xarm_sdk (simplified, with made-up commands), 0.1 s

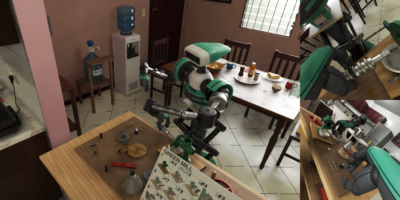R 355 -254 200, 17 46 -87, 29 82 49, 23, tips 15 28 124, 23 65 126, 6 66 125, -10 40 66, -22 39 59. L 421 172 153, 0 5 -100, 98 21 1, 29, tips 15 -25 124, 24 -69 125, 5 -69 126, -10 -43 56, -22 -42 51. Base. Camera 976 1117 1026, -37 -77 -52, -91 41 4
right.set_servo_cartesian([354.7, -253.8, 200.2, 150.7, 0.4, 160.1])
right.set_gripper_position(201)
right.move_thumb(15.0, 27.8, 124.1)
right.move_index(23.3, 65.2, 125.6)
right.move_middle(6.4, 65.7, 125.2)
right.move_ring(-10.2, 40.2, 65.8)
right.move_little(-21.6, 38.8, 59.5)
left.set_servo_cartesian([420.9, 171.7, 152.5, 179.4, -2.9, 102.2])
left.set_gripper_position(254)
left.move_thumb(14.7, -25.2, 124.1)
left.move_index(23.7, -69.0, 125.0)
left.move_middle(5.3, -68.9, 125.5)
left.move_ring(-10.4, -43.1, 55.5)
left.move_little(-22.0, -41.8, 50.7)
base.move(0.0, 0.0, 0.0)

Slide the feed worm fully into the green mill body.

right.set_servo_cartesian([354.5, -254.0, 200.4, 150.7, 0.4, 160.1])
right.set_gripper_position(199)
right.move_thumb(14.9, 27.2, 123.9)
right.move_index(23.3, 65.3, 125.6)
right.move_middle(6.1, 65.5, 125.1)
right.move_ring(-10.2, 40.7, 65.7)
right.move_little(-21.3, 38.8, 59.6)
left.set_servo_cartesian([417.4, 175.2, 152.5, 179.2, -2.9, 102.2])
left.set_gripper_position(121)
left.move_thumb(16.4, -51.6, 115.1)
left.move_index(22.5, -56.2, 121.4)
left.move_middle(5.0, -53.8, 120.0)
left.move_ring(-10.7, -43.4, 55.3)
left.move_little(-21.4, -41.4, 51.6)
base.move(0.1, -0.1, 0.0)
